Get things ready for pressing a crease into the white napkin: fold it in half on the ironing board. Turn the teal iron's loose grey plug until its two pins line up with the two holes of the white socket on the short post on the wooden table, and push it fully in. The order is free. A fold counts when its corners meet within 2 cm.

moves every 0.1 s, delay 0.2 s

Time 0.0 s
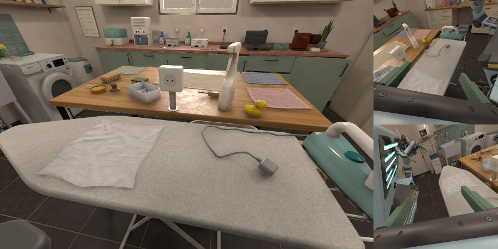C535 R543496284408530524528508596110e614551253 L428497292579547539520541411110e353536244

hold
R495505502499501498500 L496505503499501501500
R486514506498503496460 L491513507498501502500
R477523511496506494460 L485522511497502504500
R470530515494509491460 L479529515496503505500
R466535516492510490460 L476534518495503506500
R464537517492511489460 L475536518494503506500
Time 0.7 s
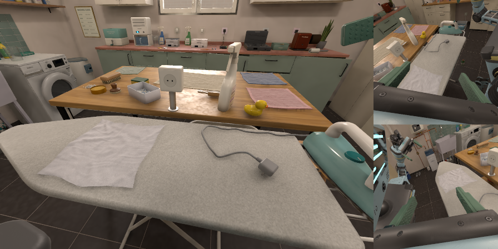C535 R533505288413540529537511592074e613551255 L421505297578552535515538409110e353539241

R464537517491511489472 L474537519494503507500
R463537516491510489500 L474538519494503507460
R463537516492507490500 L473538520494503507460
R464537515493505491500 L473537520494504507460
R464537515494502492500 L474537519494504507460
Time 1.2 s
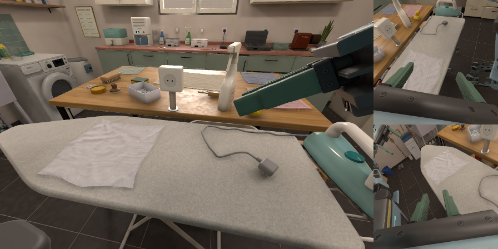C535 R513526297430562535555516582032e604546262 L407526307573564523505529404081e353541239

R463536515496498493500 L474537519495503507465
R462535514497495493500 L474537519495503507500
R462535514499492493500 L474537519494503507500
R462535514501489494500 L474538519494503507500
R462535514502487495500 L475538519495503507500e501502519
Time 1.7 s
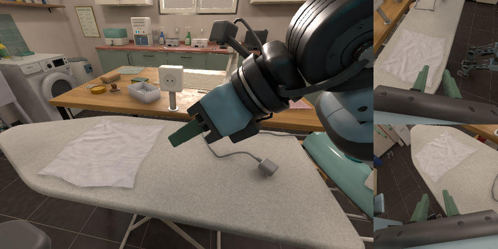C535 R493546305438574527553514584032e588548272 L393546318565575510495518402032e353540244

R463536513503486495500 L477539517495504508500e502503519
R464538512504484495500 L480540515495503508500e502501518
R470540510504484495500 L485541511494503507500e502501515
R478541507504486495500 L491539507495503506500e501502511
R486538504503489496500 L497535503496502506500e501501507
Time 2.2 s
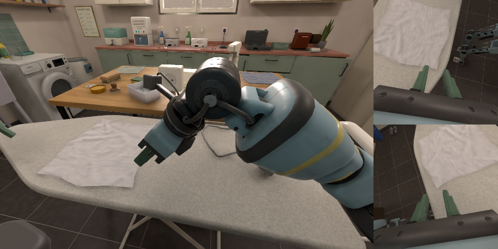C535 R473566312440579514528505596032e570555277 L381568326555583498487506401032e354540253

R491528502503492497500 L501526501497502504500
R496518501502496498500 L502516498498501503500
L501505499500500501500
R500501499
hold
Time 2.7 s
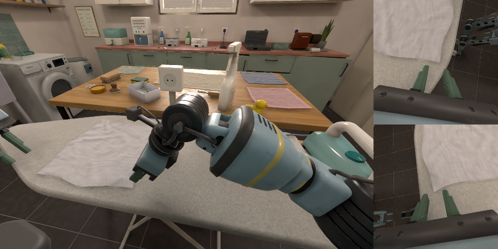C535 R469580313443582509516500599032e565560277 L381580327549587492484500401032e354540255

R500500500500500500496 L500499500500500500496
R497502502 L504502501
R492506504500499500500 L509506501500498500500
R487511506499498500500 L515511500500497500500
R483514507500497500500 L520513500500497500500
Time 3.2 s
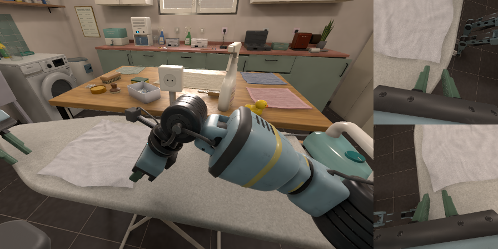C535 R467581314443582509515500599028e564560277 L382581327549587493485500401028e354540255

R483516507500497500500 L521515501500497500500
R485516507500498500500 L518517501500497500500
R490515505 L511516500500497500500
R496513502 L504513500
R499508500 L501508500
